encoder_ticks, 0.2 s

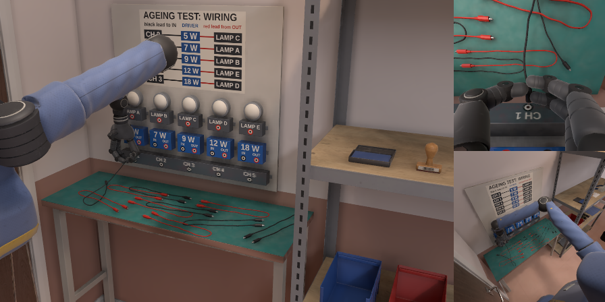R joints 106 9 -117 84 -66 14 79, 855 53 121, 7 -1 -100, 8 100 0, 0, tips 0 -14 159, 15 4 160, -15 12 161. Torso joints 685. Base. Camera -707 -1167 817, 86 41 -32, 43 -90 0
3250,2152,713,3000,1294,2204,2947,0,0,-14,159,15,4,160,-15,12,161,685,0,0,2048

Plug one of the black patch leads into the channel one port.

3241,2147,709,2982,1298,2202,2938,0,0,-4,153,15,-3,156,-15,3,156,685,0,0,2048
